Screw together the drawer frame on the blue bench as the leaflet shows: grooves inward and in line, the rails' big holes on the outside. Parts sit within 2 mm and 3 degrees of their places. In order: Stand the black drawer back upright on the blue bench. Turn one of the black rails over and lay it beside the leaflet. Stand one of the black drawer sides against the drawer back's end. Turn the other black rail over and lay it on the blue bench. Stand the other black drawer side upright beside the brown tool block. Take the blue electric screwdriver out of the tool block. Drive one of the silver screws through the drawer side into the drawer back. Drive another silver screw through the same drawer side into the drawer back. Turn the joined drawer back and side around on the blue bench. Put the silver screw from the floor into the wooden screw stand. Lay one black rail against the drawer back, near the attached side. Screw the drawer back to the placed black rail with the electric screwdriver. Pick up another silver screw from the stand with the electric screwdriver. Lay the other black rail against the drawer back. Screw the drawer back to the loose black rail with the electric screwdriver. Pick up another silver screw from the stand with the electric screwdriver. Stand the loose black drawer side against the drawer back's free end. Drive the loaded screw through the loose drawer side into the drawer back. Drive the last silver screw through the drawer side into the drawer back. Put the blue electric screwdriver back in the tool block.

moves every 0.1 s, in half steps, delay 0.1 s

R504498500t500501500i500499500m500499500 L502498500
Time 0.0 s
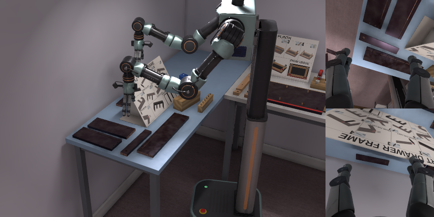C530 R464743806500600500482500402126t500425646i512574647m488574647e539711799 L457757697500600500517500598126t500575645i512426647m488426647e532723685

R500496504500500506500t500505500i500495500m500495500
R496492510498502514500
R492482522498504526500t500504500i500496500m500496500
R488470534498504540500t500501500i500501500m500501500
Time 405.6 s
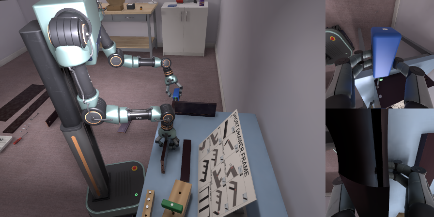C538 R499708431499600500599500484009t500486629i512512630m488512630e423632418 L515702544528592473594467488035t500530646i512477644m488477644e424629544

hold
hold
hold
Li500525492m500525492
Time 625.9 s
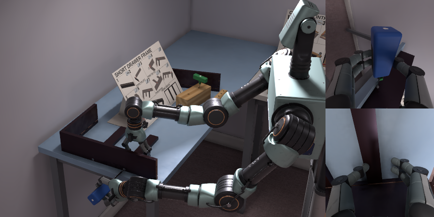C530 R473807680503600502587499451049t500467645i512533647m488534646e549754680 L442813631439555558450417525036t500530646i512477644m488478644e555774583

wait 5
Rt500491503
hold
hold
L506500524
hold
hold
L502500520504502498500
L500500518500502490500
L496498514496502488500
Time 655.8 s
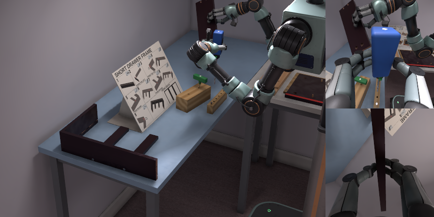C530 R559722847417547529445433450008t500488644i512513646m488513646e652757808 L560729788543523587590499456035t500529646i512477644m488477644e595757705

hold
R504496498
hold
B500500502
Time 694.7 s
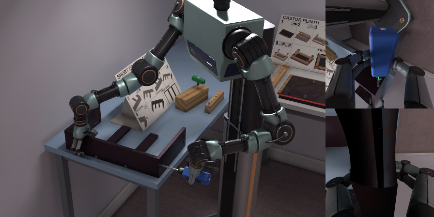C530 R411813692501600500455500411035t500473629i512526631m488526631e479731724 L531798632501583555463552423035t500528645i512475645m488476645e604741627

L506498498
L512498494
L516498490496500502500
L520498488492500504500
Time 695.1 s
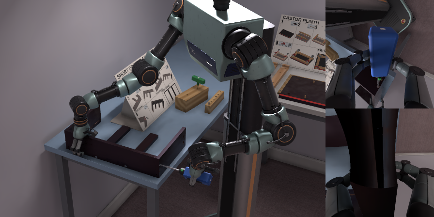C530 R411813692500600500455500411035t500473629i512526631m488526631e479731724 L533798631501583556463553423035t500527645i512475645m488475645e606740624

R516534506 L524496490488500506500
R514526504502500498500 L524496490486500506500
R510518504 L518498492486500506500
R508510502500500500500 L512498494490500504500t500461481i500533485m500534485
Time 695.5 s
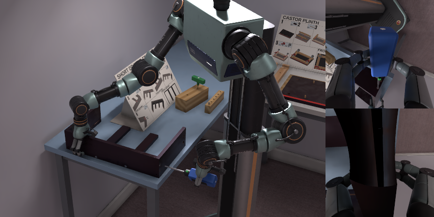C530 R411813692501600500455500411035t500473629i512526631m488526631e479731724 L538798629498587550461545420035t500527645i512475645m488475645e614735621

R504504500500500502500 L506496498
R502500500 L504496500498500502500
R502498500 L502498502
R504500500
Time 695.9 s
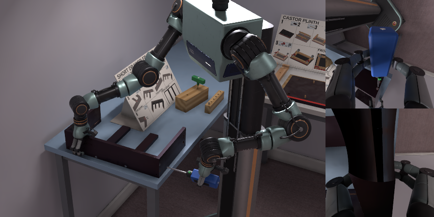C530 R411812692500600500455500411035t500473629i512526631m488526631e480732725 L539798628496589546460541418035t500528645i512475645m488475645e618732620

hold
hold
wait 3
L506500500t500462482i500534484m500534484
hold
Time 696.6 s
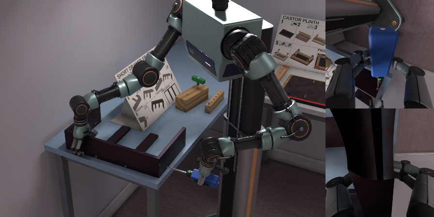C530 R411812692500600500455500411035t500473629i512526631m488526631e481732725 L539798628496589546460540418035t500528645i512475645m488475645e618732620

hold
L502498502
hold
R502500502 L502496502
R502488502 L502484502
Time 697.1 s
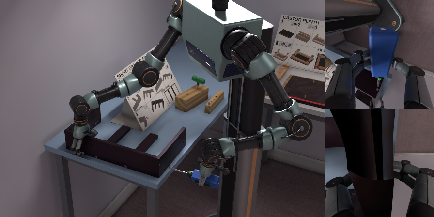C530 R411812692500600500455500411035t500473629i512526631m488526631e481732725 L540798628496589546460540418035t500528645i512475645m488476645e619732620

R502474502 L502468500
R500448502 L494446502502498500500
R500422502 L484428504502494504500
R500408500500498502500 L460430510508486508500
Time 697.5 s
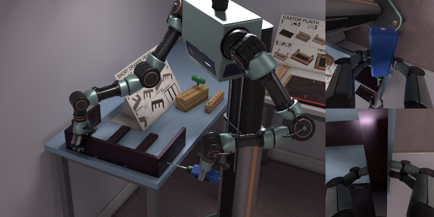C530 R411805692500600500455500411035t500473629i512526631m488526631e482734725 L539790628495589546461541418035t500528645i512475645m488476645e620730616

R500404498498498502500 L436444514512476514500
R494402488494492504500 L412456516518470518500t500462483m500534483
R484406476490482510500 L404464518520468520500
R474404460484472516500 L396462518524466522500
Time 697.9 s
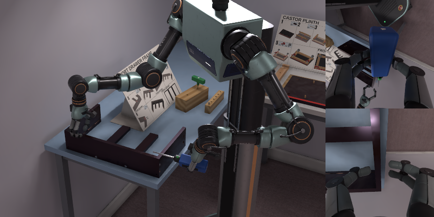C530 R411785690497600497459496409035t500473629i512526631m488526631e484735726 L524779630478582552471545416035t500528645i512476645m488476645e617730611

R472408450478466522500 L402460516524466522500
R472404444476462526500 L402452514524468522500
R474402444478460530500 L404448512526470520500
R478398448480460532500 L406442510528470520500
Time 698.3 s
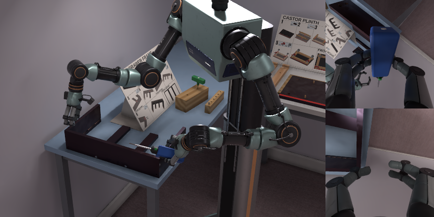C530 R404766679484597480485478404035t500473629i512526631m488526631e483733723 L502771633454568557483556419035t500529646i512476645m488477645e608737617

R482398452480460532500 L408440508528472520500
R486398456482462532500 L410434508530474520500
R492402460484466532500 L414430506530476520500
R496418470488472528500 L420428504532476518500
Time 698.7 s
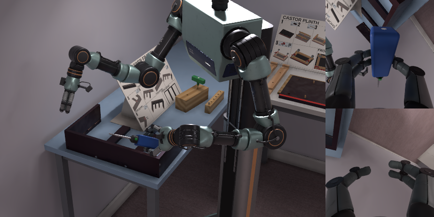C530 R400745668470587462518466408035t500473629i512526631m488526631e481731721 L482758635434548558489571430035t500529646i512476645m488477645e597743623

R500446482492482520500 L430432502530478516500
R502468490496490510500 L444442502524484514500
R502488498498496504500 L464460502516490510500
L484478502508494506500
